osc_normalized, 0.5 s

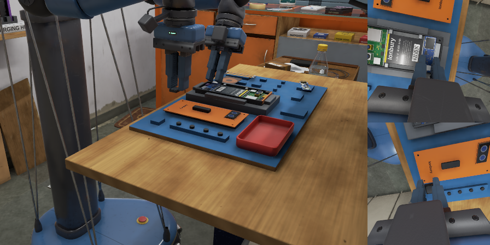R 408 -133 77, -1 0 -100, 100 0 -1, 17. L 423 21 57, 1 -49 -87, -100 0 -1, 14. Base. Camera 771 -738 296, -45 79 -40, 86 50 2

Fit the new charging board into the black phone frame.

[0.000, 0.000, 0.000, 0.000, 0.000, 0.000, 0.77, -0.003, -0.006, -0.028, 0.050, -0.003, -0.028, 0.83, 0.000, 0.000, 0.000]
